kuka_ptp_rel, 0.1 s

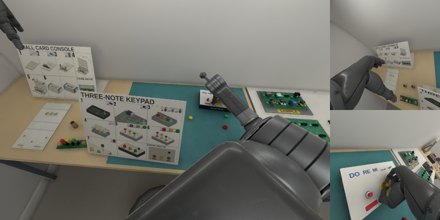R joints -8 43 14 99 7 -97 87, 306 -593 35, 1 0 -100, -10 -100 0, 11, tips 18 28 107, 18 64 108, 6 44 64, -10 41 57, -21 40 52. L joints 88 1 -33 65 27 -108 31, 603 59 466, 0 0 -100, -100 0 0, 96, tips 15 12 123, 21 -106 124, 4 -106 125, -13 -107 122, -28 -104 102. Torso joints 361. Base. Head -35 52. Camera 56 -46 643, 50 -35 -80, -57 -82 0

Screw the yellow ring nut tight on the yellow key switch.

R: PTP_REL {A1 3.26, A2 -1.23, A3 -0.57, A4 -2.54, A5 -1.90, A6 -3.74, A7 3.27}
R: GRIP(0.0)
R: SET_middle({middle_x 0.0, middle_y 0.9, middle_z -0.5})
R: SET_little({little_x -0.4, little_y 1.1, little_z -0.9})
L: PTP_REL {A1 -0.02, A2 0.03, A3 0.01, A4 0.09, A5 0.01, A6 -0.05, A7 0.01}
